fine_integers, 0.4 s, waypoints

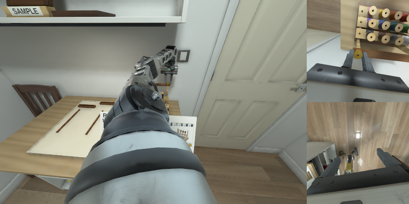R 387 -314 264, 0 0 -100, 0 -100 0, 110. L 281 740 237, 0 0 -100, -94 33 0, 25. Base. Head 80 37. Camera 56 86 573, 14 79 -60, 98 -18 0
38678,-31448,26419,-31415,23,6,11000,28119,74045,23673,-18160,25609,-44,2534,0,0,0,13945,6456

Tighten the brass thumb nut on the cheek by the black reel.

38658,-31445,26432,-31416,23,0,11000,28036,74060,23673,-23997,20327,42,3631,-22,3,2,13939,6456
